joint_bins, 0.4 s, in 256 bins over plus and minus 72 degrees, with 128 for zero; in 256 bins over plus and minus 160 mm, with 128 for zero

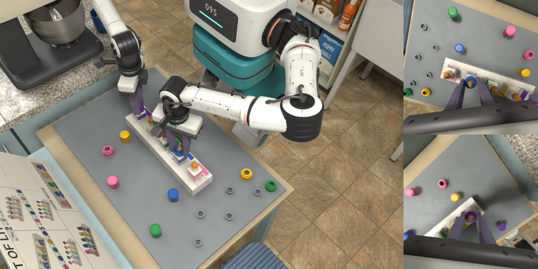R joints 105 21 -107 104 -79 76 128, 409 -53 112, 0 0 -100, -75 -66 0, 33. L joints 105 42 -108 113 98 -78 -85, 412 164 112, 0 -1 -100, 44 -90 1, 34. Torso joints 326. Base. Camera 745 640 1019, -38 -43 -82, -76 66 1

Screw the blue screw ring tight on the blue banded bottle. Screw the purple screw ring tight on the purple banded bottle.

128 128 127 128 128 127 145 0 125 129 132 128 126 126 51 48 129 128 128 128
